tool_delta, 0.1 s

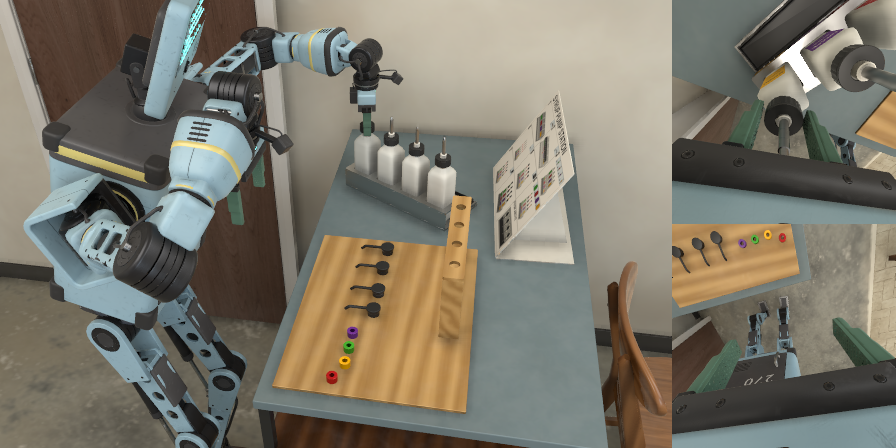R -185 739 1071, 0 100 0, -23 0 -97, 110. L 50 978 1749, 1 100 0, -3 0 -100, 48. Base. Camera 1172, -2 60 80, 100 4 0

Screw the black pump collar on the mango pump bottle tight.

L500500500500500477500 B500500500
